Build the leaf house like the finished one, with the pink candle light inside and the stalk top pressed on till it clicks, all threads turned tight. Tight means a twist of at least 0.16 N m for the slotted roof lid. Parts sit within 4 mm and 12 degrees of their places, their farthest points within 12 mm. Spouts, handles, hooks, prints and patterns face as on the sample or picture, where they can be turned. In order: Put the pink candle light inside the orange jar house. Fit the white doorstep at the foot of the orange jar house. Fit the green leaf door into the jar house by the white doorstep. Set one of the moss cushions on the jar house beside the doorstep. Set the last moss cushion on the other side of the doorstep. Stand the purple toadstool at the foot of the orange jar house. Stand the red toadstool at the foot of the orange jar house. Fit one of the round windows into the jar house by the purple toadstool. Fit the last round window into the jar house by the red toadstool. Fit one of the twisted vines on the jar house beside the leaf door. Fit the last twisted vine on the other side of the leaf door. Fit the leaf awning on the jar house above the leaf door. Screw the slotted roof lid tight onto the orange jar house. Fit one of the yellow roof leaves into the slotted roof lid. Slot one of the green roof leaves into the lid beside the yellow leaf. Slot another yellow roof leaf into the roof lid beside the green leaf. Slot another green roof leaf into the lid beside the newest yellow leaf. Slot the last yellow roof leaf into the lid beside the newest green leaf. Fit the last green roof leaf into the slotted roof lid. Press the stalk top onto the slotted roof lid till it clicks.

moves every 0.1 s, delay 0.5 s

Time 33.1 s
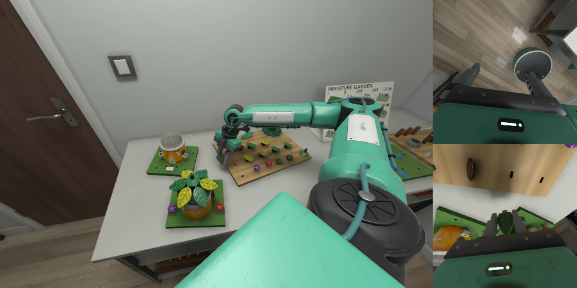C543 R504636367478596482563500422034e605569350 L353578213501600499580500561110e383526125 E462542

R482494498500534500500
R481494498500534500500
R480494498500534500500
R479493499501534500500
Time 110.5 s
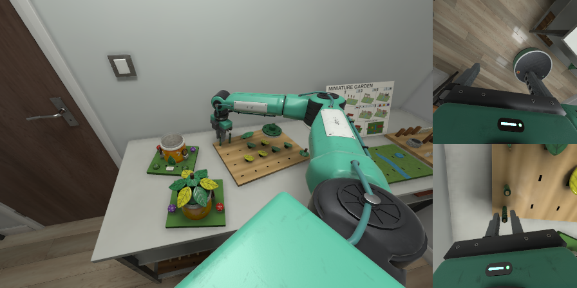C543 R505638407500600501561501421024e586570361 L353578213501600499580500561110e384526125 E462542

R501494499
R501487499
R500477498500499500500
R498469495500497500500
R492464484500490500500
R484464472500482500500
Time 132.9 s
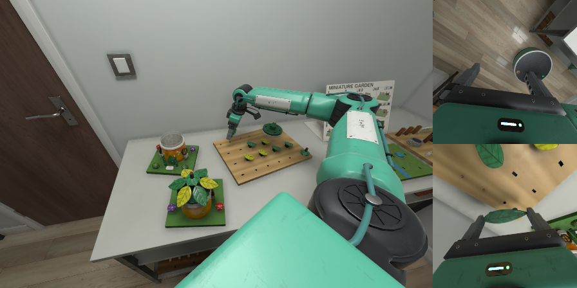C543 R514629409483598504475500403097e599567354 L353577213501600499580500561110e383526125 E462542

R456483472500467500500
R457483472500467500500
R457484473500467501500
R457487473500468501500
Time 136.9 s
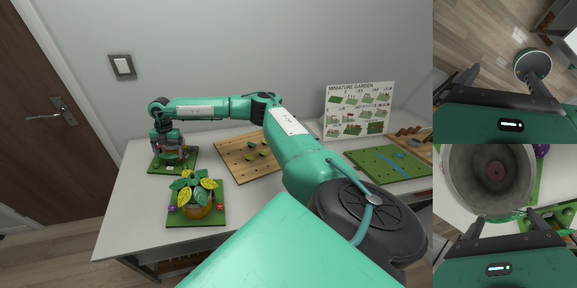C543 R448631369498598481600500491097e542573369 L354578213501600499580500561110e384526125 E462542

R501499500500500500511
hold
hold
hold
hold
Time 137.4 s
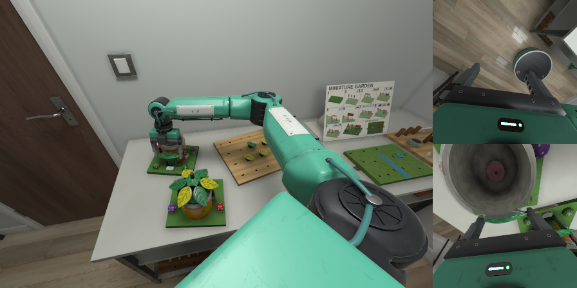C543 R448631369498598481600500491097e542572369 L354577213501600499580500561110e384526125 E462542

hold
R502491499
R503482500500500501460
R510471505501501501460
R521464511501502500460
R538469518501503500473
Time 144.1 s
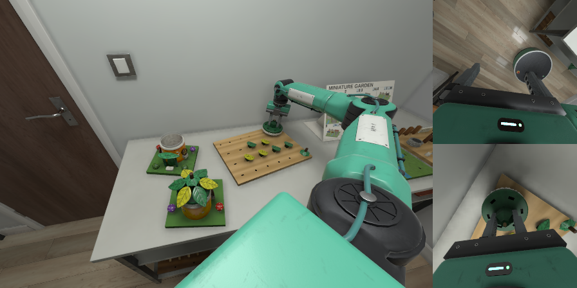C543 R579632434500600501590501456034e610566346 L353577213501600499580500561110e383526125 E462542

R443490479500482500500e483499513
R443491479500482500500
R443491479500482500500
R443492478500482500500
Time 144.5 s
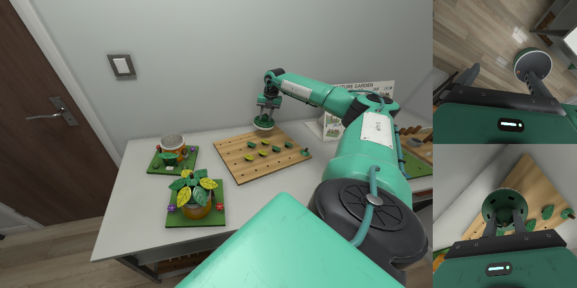C543 R559621427500600500597500476034e608564348 L353577213501600499580500561110e383526125 E462542

R443492478500483500500
R443491479499483501500
R444491479499482501500e465496517
R444491479500482500500e462495516
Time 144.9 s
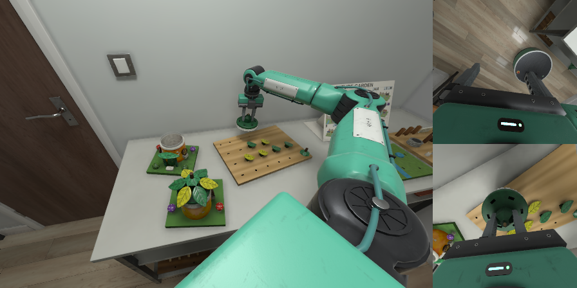C543 R533616419500600501600500504034e599564354 L353577213501600499580500561110e383526125 E462542

R444491479501483500500e458497515
R443491479500483500500e456496513
R444492479500483501500
R445492479500482501500
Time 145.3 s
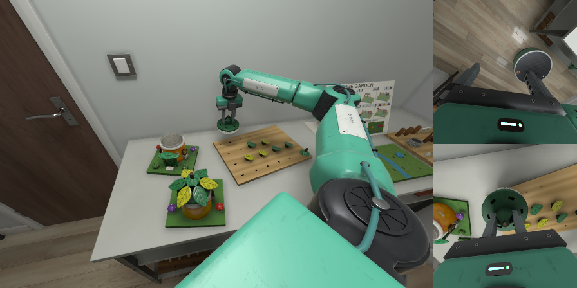C543 R511614411500600500596500527034e589564359 L353577213501600499580500561110e384526125 E462542

R447493480500483500500
R450495482500484500500
R454497483500486501500
R463500486500488501500
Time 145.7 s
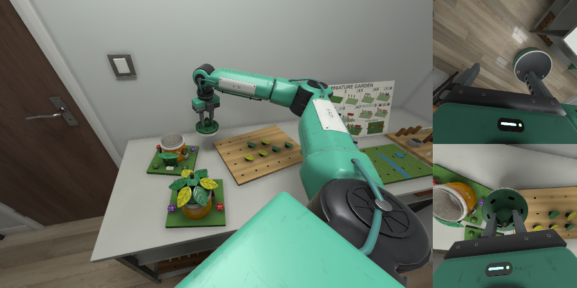C543 R483610401500600500584500555034e567561367 L353577213501600499580500561110e384526125 E462542

R473503489500491500500
R485506494500495500500
R495507497
R500504499
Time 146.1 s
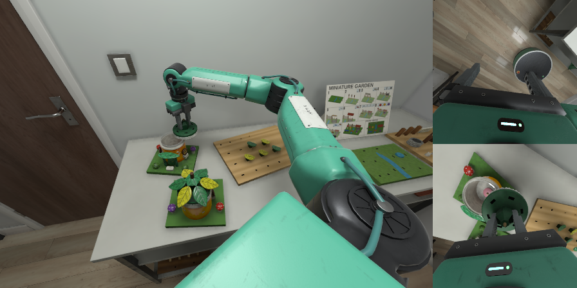C543 R459608393500600500567500574034e548561370 L354577213501600499580500561110e384526125 E462542

hold
R502499500
hold
hold
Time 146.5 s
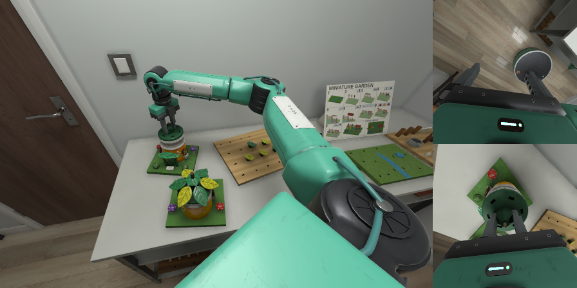C543 R449610389500600500558500581034e540562369 L354577213501600499580500561110e384526125 E462542

hold
R502499500
R503500500
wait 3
R501499500501501501500
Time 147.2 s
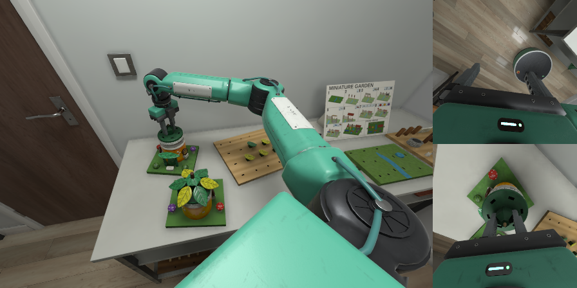C543 R449611389500600500558500581034e540562369 L354577213501600499580500561110e384526125 E462542

R501501499501504501500
R502502499501504501500
R502503500
R501503500500501500500
R501503499
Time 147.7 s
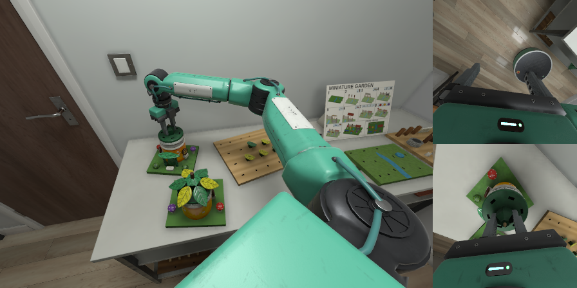C543 R449611389500600500558500581034e541562369 L354577213501600499580500561110e384526125 E462542

R501503499
R501503500
R501502500
R502502499
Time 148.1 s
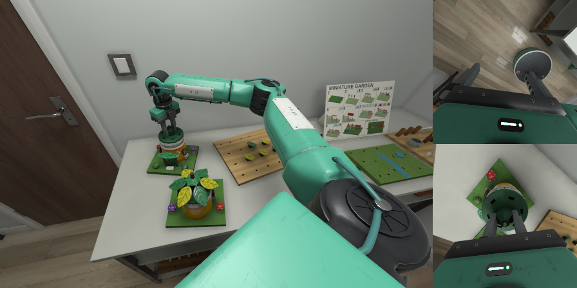C543 R449613389499600501562500579034e541563369 L354577213501600499580500561110e384526125 E462542

R502503499
hold
hold
hold
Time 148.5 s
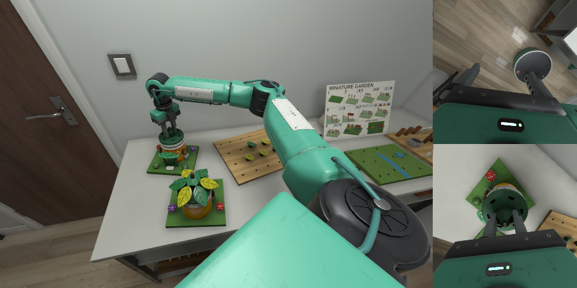C543 R449614389499600501562500578034e541564369 L354577213501600499580500561110e384526125 E462542

R501503499500509500500
R501503499500519500500
R502503499500531500500
R502503499501543500500
R502503499501549500500e499498500
R501503499501552500500
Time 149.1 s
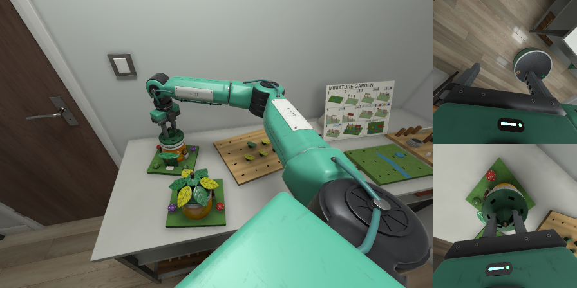C543 R449614389499600501564500577034e541564370 L354577213501600499580500561110e384526125 E462542

R501503499501554500500
R501503499501554500500
R501503499501554499500
R501503499501554499500
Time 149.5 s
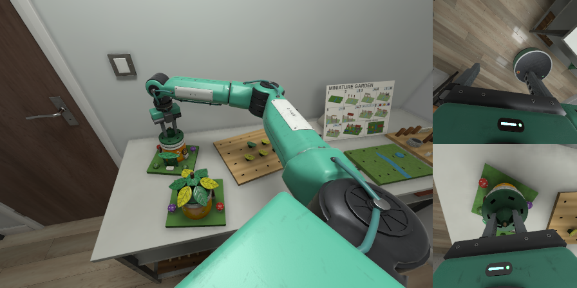C543 R449615389499600501594500534034e541564370 L354577213501600499580500561110e384526125 E462542

R501503499501555499500
R501503499501554499500
R501503499500554499500
R501503499500554499500
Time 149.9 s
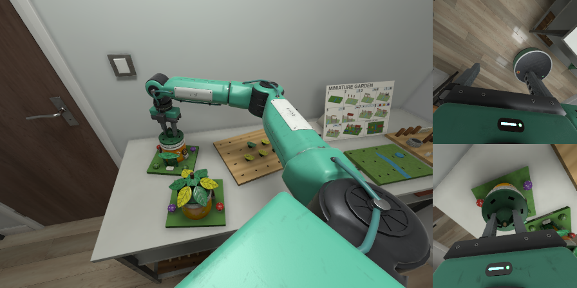C543 R449615389500600501590500456034e540564370 L354577213501600499580500561110e384526125 E462542

R501503499500554499500e496499500
R500503499500554499500
R500503500500554499500
R500503500500554499500
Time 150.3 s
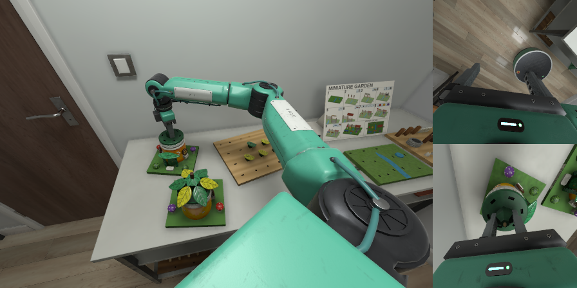C543 R449615389500600500529500404034e540565370 L353577213501600499580500561110e384526125 E462542

R501503500500554499500
R501503500499554499500
R501503500499555499500
R501503500499554499500
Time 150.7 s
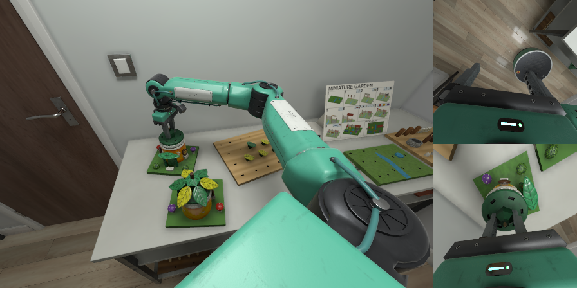C543 R449615389500600500450500414034e540565370 L353578213501600499580500561110e384526125 E462542

R501503500499554500500
R501503500499554500500e500500500
R501503500499554500500
R501503500499554500500
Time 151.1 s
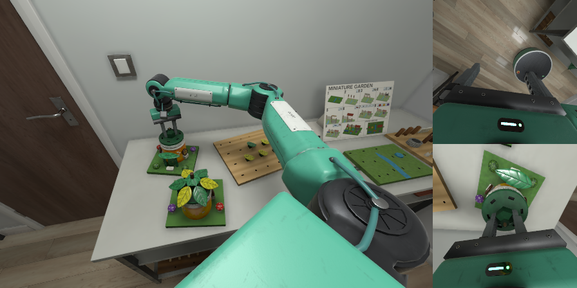C543 R449615389500600499405499468034e540566370 L353578213501600499580500561110e384526125 E462542

R501503500499549500500
R501502500500543500500
R501501500500532500500
R502500500500522500514
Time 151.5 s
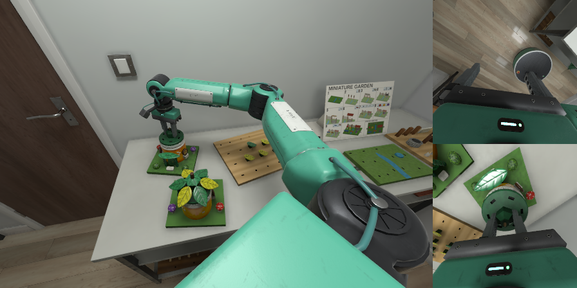C543 R449615389499600500412499547034e541566370 L353578213501600499580500561110e384526125 E462542

R502500500500511500500
hold
R501499499
R501499499500499501500
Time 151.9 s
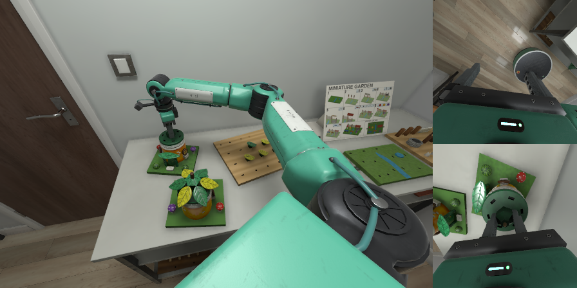C543 R449615389499600500472499596034e541566370 L353577213501600499580500561110e384526125 E462542

R501499499500491500500
R502499500500481500500
R501499500500469500500
R501499500499458500500
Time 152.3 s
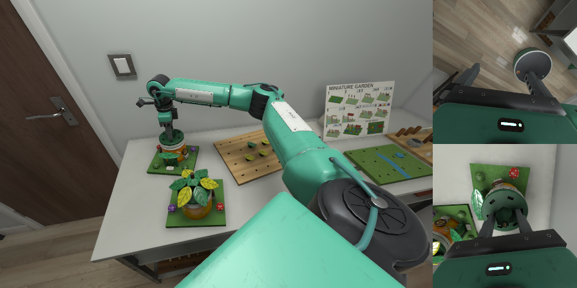C543 R449616389499600500485500599048e541567369 L354577213501600499580500561110e384526125 E462542

R501499499499451500500
R501500499500448501500
R501500500500447501500
R502499500500446500500e497496500
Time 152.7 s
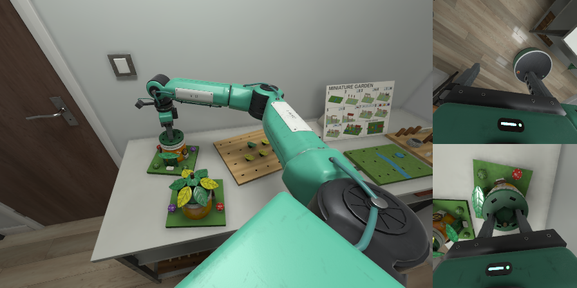C543 R449616389499600500465500594048e541567369 L354577213501600499580500561110e384526125 E462542

R501499500500446500500
R501499500500446500500
R502499499500447500500
R502499499500447501500
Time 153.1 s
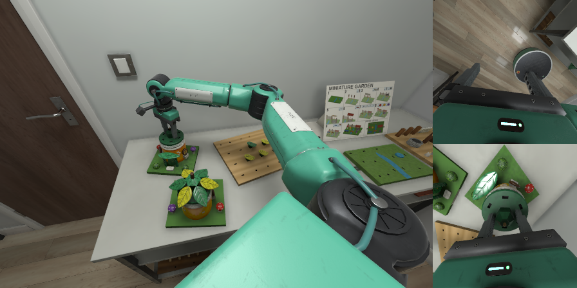C543 R449616389499600499411500545048e541567369 L354577213501600499580500561110e384526125 E462542

R501499500500446501500
R501500500500446500500
R501499500500446500500
R501499500500446500500
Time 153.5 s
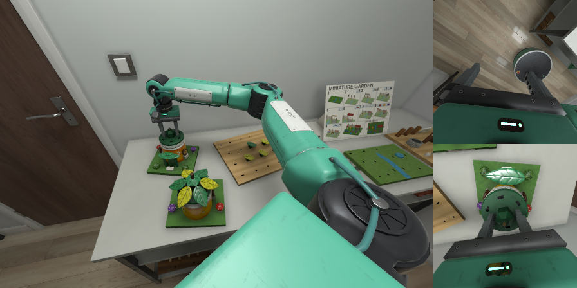C543 R449616389501600499406500465048e540566369 L354578213501600499580500561110e384526125 E462542

R502499500500447500500
R502500499499447500500
R501499499499446500500
R501499500500447500500e500495500
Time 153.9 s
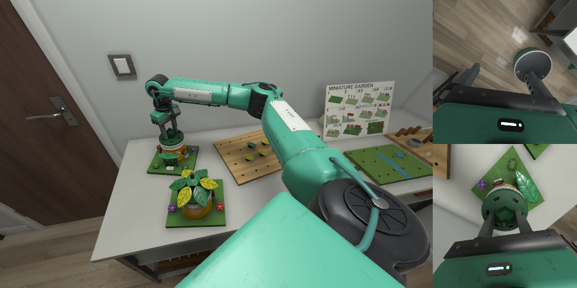C543 R449616389501600500461500408048e540565369 L354577213501600499580500561110e384526125 E462542

R501499500500452501500
R502499499500458500500
R501499499500468500500
R501499500500479500475
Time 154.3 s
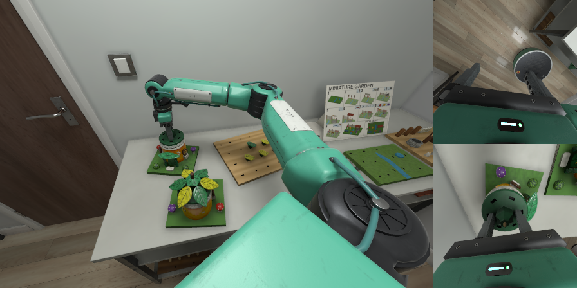C543 R449616389501600500531500405048e540565369 L354577213501600499580500561110e384526125 E462542

R501500500500490500500
R502500500500497500500
hold
hold
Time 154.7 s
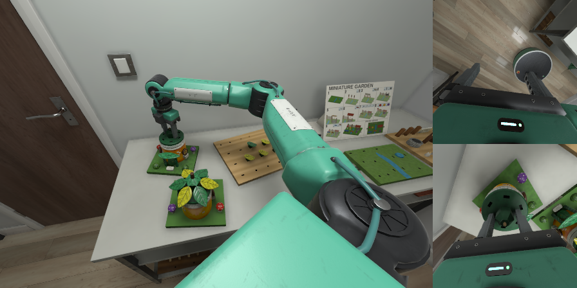C543 R449616389501600502589500455048e540564369 L354577213501600499580500561110e384526125 E462542

hold
hold
hold
hold
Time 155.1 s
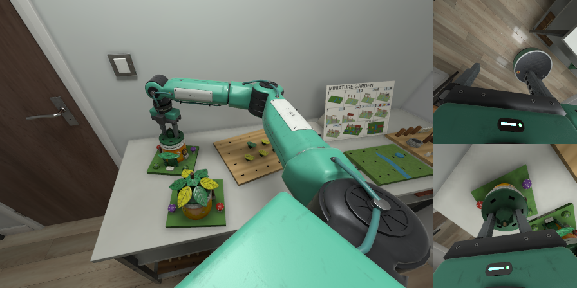C543 R449616389501600502595500468048e541564369 L354577213501600499580500561110e384526125 E462542

hold
R501502499500508500500
R501504499500518500500
R501505499500530500500
R501505499500540500500
R501505499500546500500
R501505499500549500500
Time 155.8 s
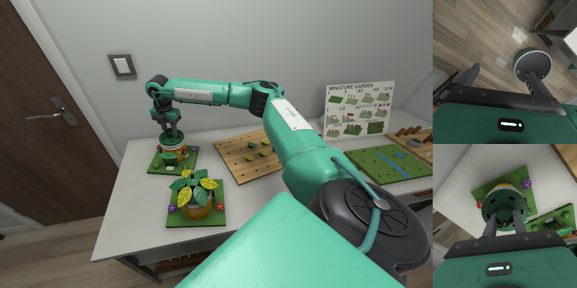C543 R449616389501600502594500467034e541564369 L354577213501600499580500561110e384526125 E462542

R501505500500550500500
R501505500500550500500
R501505499500550500500
R501505499500550500500
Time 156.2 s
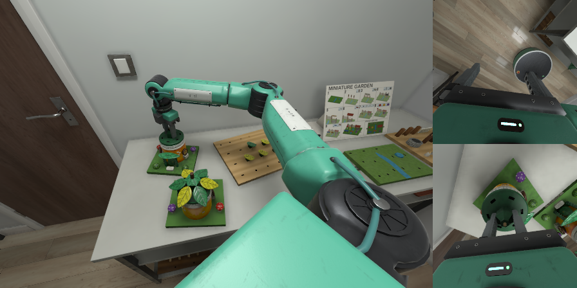C543 R449616389501600501573500432034e540565370 L354577213501600499580500561110e384526125 E462542

R501505499501550500500e500499500
R501505499501550500500e500499500
R501505499500550500500
R501505499501551500500
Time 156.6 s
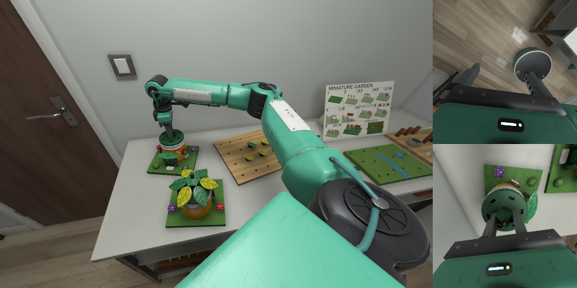C543 R449616389501600500498500400034e539566370 L353577213501600499580500561110e384526125 E462542

R501505499501551499500
R501505499500550499500
R501505499500550499500
R501505499500550499500
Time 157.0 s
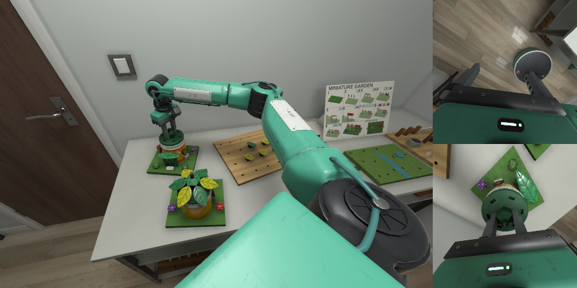C543 R449616389501600499437500423034e540565370 L353577213501600499580500561110e384526125 E462542

R501505499500546499500
R501505499500541499500
R501505499500536499500
R501505499500531499500
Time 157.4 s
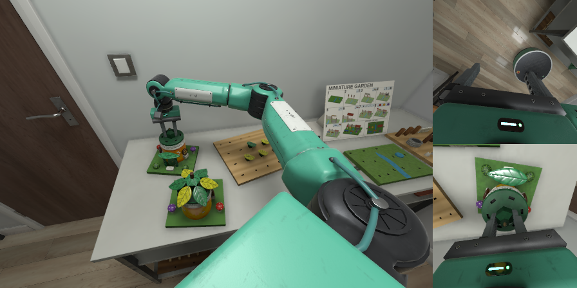C543 R449616389499600498400499497034e540566370 L353577213501600499580500561110e384526125 E462542

R501505499500526499500
R501505499500522499500
R501505499500518499500
R501505499500514499500
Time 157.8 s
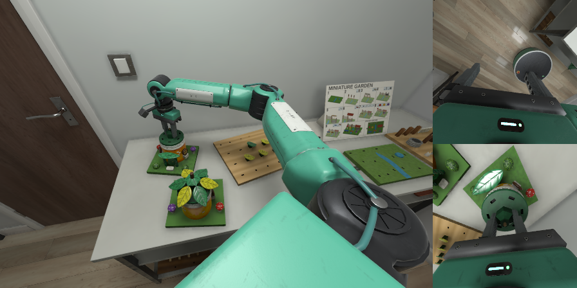C543 R449616389498600499420499559034e541567370 L353577213501600499580500561110e384526125 E462542

R501505499500510499500
R501505499500507499500
hold
hold
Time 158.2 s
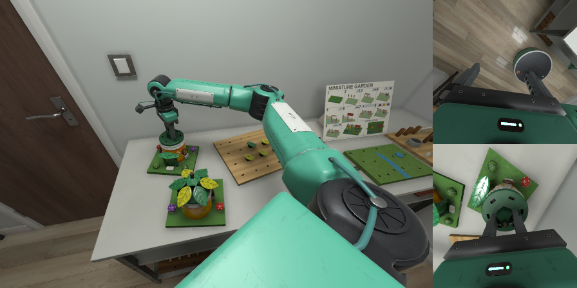C543 R449616389498600500444499583034e541567370 L353577213501600499580500561110e384526125 E462542

R501502499
R501500499500501499511
hold
hold
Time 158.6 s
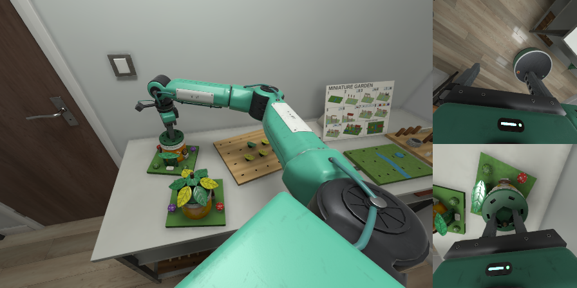C543 R449616389498600500457499590034e541568370 L353577213501600499580500561110e384526125 E462542

hold
hold
R501499500
hold
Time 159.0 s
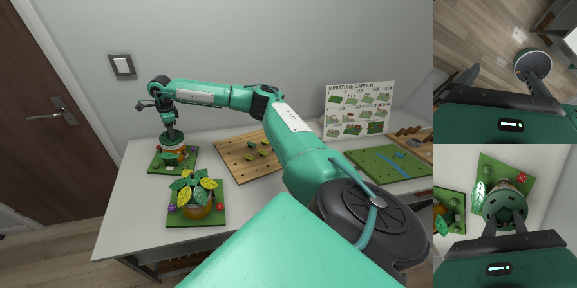C543 R449616389498600500458499591045e541568369 L353577213501600499580500561110e384526125 E462542

hold
hold
R502492500
R502483500
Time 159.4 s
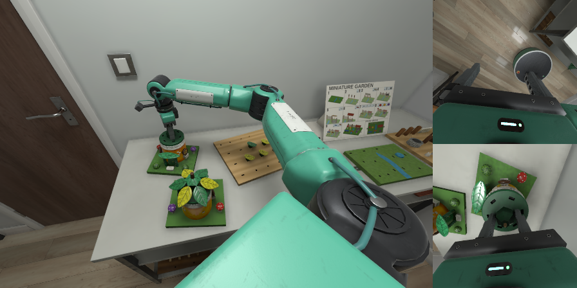C543 R449616389499600500458500591045e541567369 L354577213501600499580500561110e384526125 E462542

R505472499
R512467499500500500505e508483501 Le498501501
R532480500
R553499501500501500500
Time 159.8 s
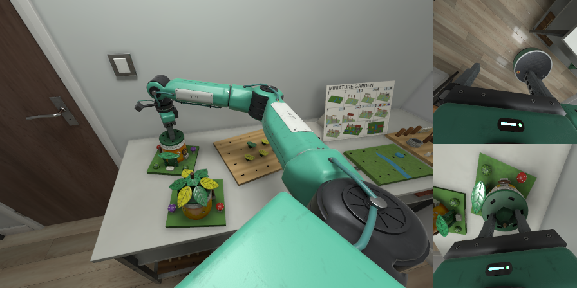C543 R449615389499600500458500591045e541567369 L354577213501600499580500561110e384526125 E462542

R563512501
R563515501
R561515500500501500500
R560515499
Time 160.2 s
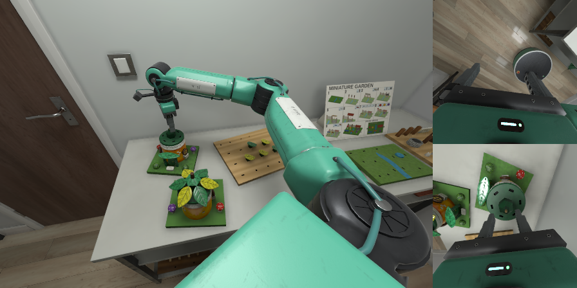C543 R456604389499600500458499591050e548561370 L354577213501600499580500561110e385526125 E462542

R560516500
R560517500499501499500
R561517500
R561516500500501500500
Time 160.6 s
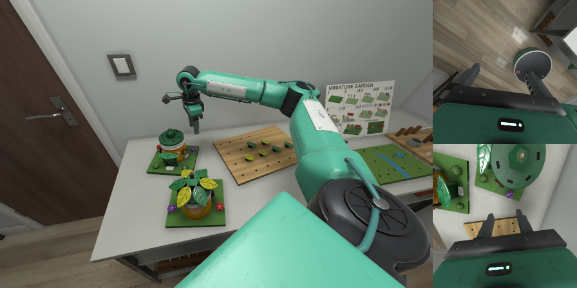C543 R482610389498600500459499591050e573565366 L353577213501600499580500561110e384526125 E462542

R560516500
R559516500
R558516500500501499500
R556517500
